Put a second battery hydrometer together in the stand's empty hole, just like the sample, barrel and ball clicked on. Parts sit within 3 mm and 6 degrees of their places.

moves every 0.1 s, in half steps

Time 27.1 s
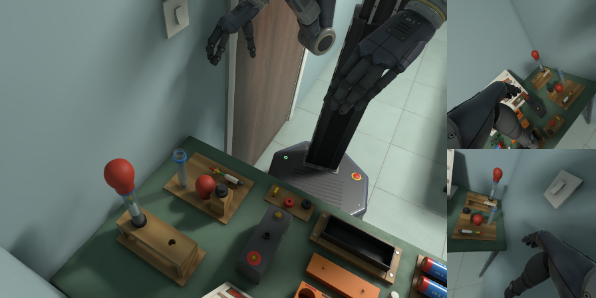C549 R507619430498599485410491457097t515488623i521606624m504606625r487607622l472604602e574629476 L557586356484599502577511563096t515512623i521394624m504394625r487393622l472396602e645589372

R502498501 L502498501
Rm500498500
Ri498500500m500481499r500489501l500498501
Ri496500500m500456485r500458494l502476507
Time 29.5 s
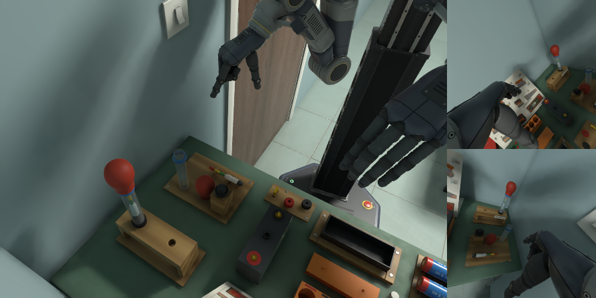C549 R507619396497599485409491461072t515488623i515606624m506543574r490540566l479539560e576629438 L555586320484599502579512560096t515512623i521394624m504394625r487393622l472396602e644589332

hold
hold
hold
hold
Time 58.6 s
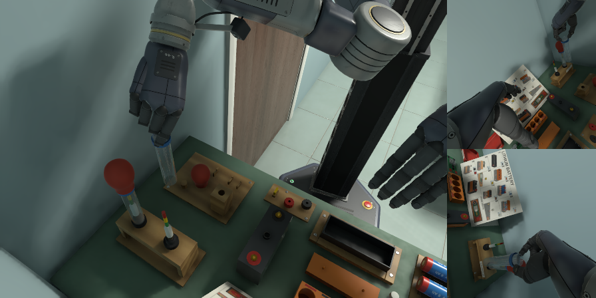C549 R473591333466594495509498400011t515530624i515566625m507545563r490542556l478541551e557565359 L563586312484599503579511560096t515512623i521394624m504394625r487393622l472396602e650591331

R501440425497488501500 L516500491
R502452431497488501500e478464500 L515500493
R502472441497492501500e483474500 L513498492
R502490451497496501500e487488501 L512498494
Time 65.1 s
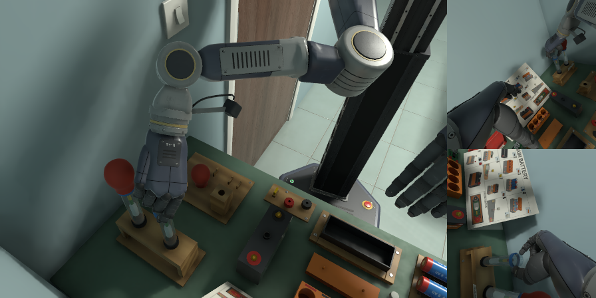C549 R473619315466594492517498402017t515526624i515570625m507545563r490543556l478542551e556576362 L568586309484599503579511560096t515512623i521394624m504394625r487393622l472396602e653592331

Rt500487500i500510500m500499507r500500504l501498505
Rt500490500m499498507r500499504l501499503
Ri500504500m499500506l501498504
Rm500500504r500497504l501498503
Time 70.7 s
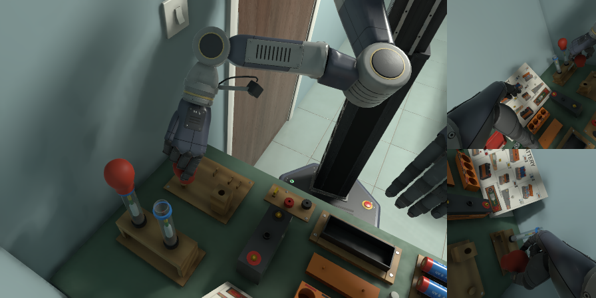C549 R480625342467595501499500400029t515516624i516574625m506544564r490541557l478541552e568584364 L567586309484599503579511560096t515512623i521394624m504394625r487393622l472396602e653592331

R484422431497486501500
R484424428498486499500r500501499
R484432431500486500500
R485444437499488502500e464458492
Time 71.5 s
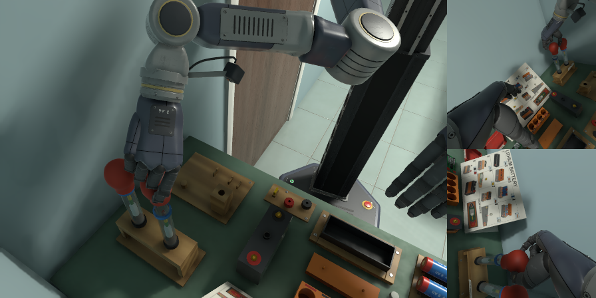C549 R473603316467594495516500401029t515516624i516574625m506545563r490542556l478542551e555568360 L567586309484599503579511560096t515512623i521394624m504394625r487393622l472396602e653592331

R502506494498498499500
R503502499
hold
hold
hold
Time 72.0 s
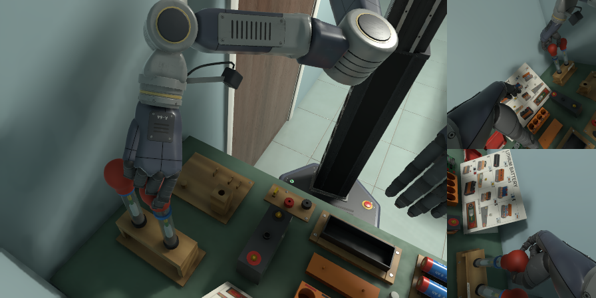C549 R473604315468595494517499401029t515516624i516574625m506545563r490542556l478542551e554568360 L568586309484599503579511560096t515512623i521394624m504394625r487393622l472396602e653592331

R502504504
R502512504499500502500
R503516502
R503518502
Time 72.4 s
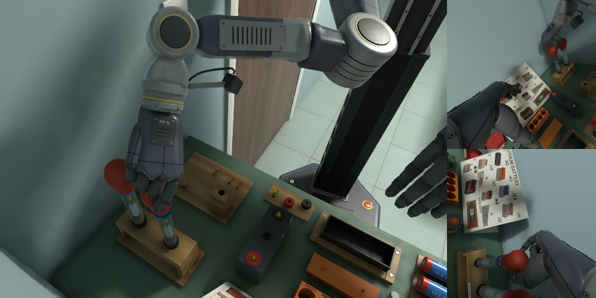C549 R473607315467594493517499401029t515516624i516574625m506545563r490542556l478542551e555570361 L567586309484599503579511560096t515512623i521394624m504394625r487393622l472396602e653592331

R503520502
R503520502
R502518501
R503520502
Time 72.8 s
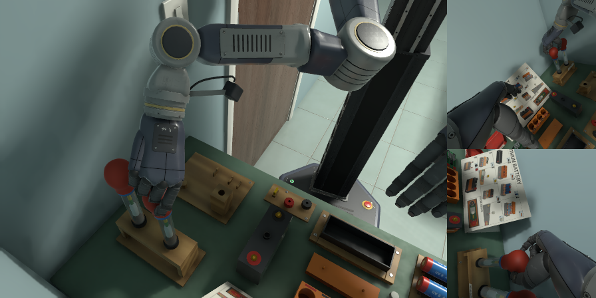C549 R473610315467594493517498401029t514516624i515574625m506545563r490542556l478542551e555572361 L568586309484599502579511560096t515512623i521394624m504394625r487393622l472396602e653592331

R501528503
R501534503e499508502
R499534502t504529493
R499530502
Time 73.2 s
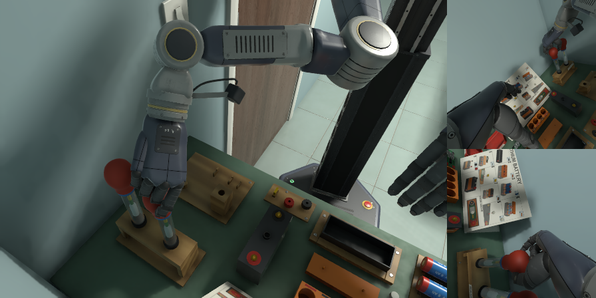C549 R474610315466594492516498401029t512516624i515574625m506545563r490542556l478542551e555573361 L568586310484599502579512560096t515512623i521394624m504394625r487393622l472396602e653592331

R499512502
R498496503
R498494503
hold
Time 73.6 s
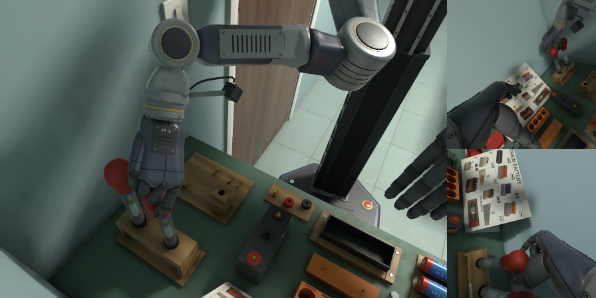C549 R473610314467594494517499401029t513516624i516574625m506545563r490542556l478542551e555572361 L567586309484599503579511560096t515512623i521394624m504394625r487393622l472396602e653592331

hold
hold
Rt502530493
hold
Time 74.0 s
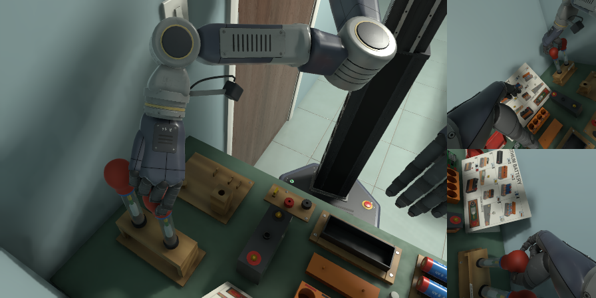C549 R473610315468594493517499401029t514516624i516574625m506545563r490542556l478542551e555572361 L568586309484599502579511560096t515512623i521394624m504394625r487393622l472396602e653592331

Rt500515498i501485497
Rt501500500i500499500
Rt501498500i500501500
Rt501498500i501503500
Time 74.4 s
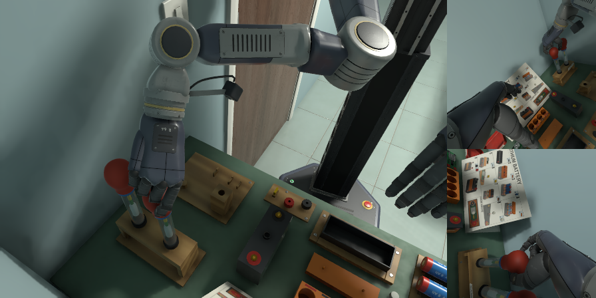C549 R473610315467594493517499401033t514513624i516576625m506545563r490542556l478542551e555572361 L568586309484599503579511560096t515512623i521394624m504394625r487393622l472396602e653592331

Rt500497500i500503500
Rt500494500i500508500m500499503r500499502l500499501
Rt500487500i499515500m500500506r500497503l501497503
Rt501488500i500515500m500500506r500498506l501498505
Ri500510500m500500506r500499504
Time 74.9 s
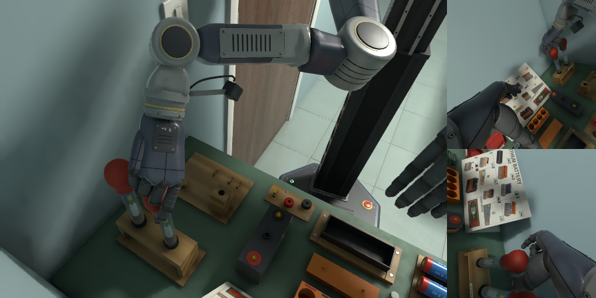C549 R473610315467594493517499401052t514501625i515591626m506544568r490540559l479539554e555572361 L567586309484599503579511560096t515512623i521394624m504394625r487393622l472396602e653592331

Rt501498500m500499505r500500503l500500502
R503488502m500499504r500500502l500500503
R508470503r500500502
R522452510499500502500r500500502l500500503
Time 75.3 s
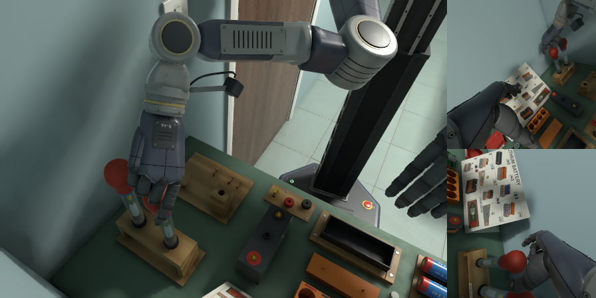C549 R474607315467594493517499401055t515499625i515595626m506543574r490540563l478539558e555571361 L567586309484599503579511560096t515512623i521394624m504394625r487393622l472396602e653592331

R537440523496500502500r500500502e535480492
R553444536492500504500r500500502e553486493
R565460550490500508500e569502499
R572472557487500508500e577514505
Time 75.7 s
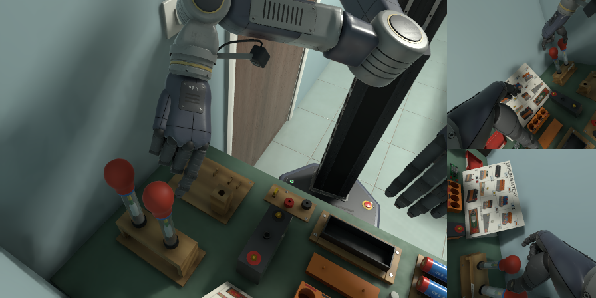C549 R484596322464592488517494402055t515499625i515595626m506543574r490540565l478539559e567569359 L568586309484599503579511560096t515512623i521394624m504394625r487393622l472396602e653592331

R574476558487500508500e578518510
R571478559488500506500e571514513
R568480557488500506500e565512515
R558482550490500508500e556514517
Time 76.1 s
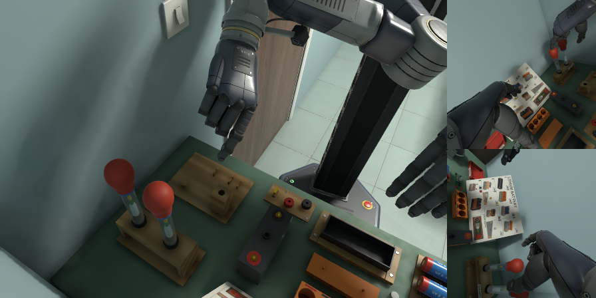C549 R500590334458588479517485403055t515499625i515595626m506543574r490540566l478539559e584572362 L568586309484599503579511560096t515512623i521394624m504394625r487393622l472396602e653592331

R544486538492500504500e541508514
R527492524496500502500
R512498511
hold
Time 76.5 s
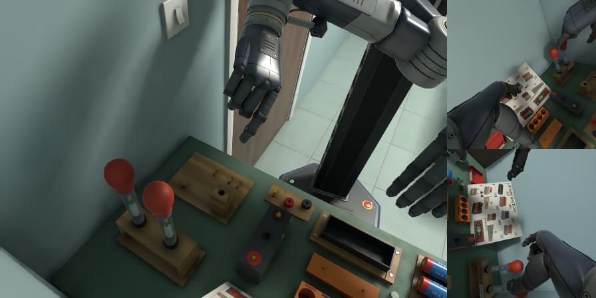C549 R506588339455586475518481403055t515499625i515595626m506543574r490540566l478539559e590573365 L568586309484599503579511560096t515512623i521394624m504394625r487393622l472396602e653592331

hold
hold
hold
hold
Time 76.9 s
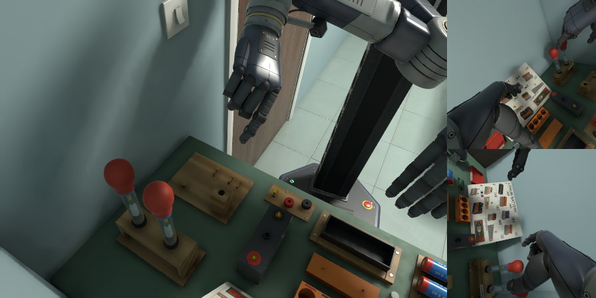C549 R506588339456586475518482403055t515499625i515595626m506543574r490540566l478539559e590573364 L568586309484599503579511560096t515512623i521394624m504394625r487393622l472396602e653592331

hold
hold
hold
hold
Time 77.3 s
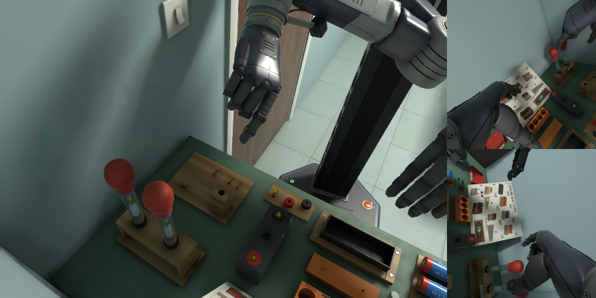C549 R506588339456586475518482403055t515499625i515595626m506543574r490540566l478539559e590573364 L568586309484599503579511560096t515512623i521394624m504394625r487393622l472396602e653592331

hold
hold
hold
hold
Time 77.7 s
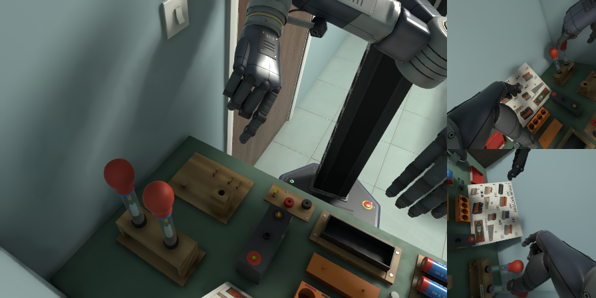C549 R506588339456586475518482403055t515499625i515595626m506543574r490540566l478539559e590573364 L568586309484599503579511560096t515512623i521394624m504394625r487393622l472396602e653592331

done
